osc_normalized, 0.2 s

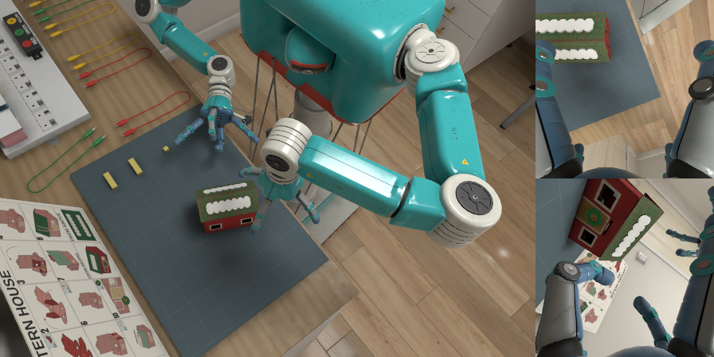R 374 -8 120, 72 69 -5, 13 -7 99, 34, tips 0 -24 111, 96 0 109, 0 24 112, -96 0 108. L 395 215 199, -3 -3 -100, -98 -21 3, 126, tips 0 88 112, 89 0 113, 0 -89 113, -88 0 113. Base. Camera 707 453 1017, -35 -31 -88, -71 70 4

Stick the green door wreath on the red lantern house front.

done
